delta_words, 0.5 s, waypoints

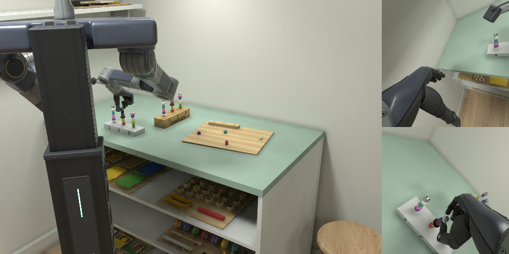R -350 575 1746, 2 100 3, 36 -3 93, 12, tips 17 27 107, 17 66 108, 6 43 74, -10 41 65, -22 39 59. L -642 465 1595, 0 100 0, 17 0 -99, 96, tips 15 12 123, 21 -106 124, 4 -106 125, -13 -107 122, -28 -104 102. Base. Camera 683, -1 36 93, 100 2 0

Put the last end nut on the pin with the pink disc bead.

R right 1 up 5 near 1 open 1t500500500i500500500m500500500r500500500l500500500 L right 0 tipaway 0 B500500500
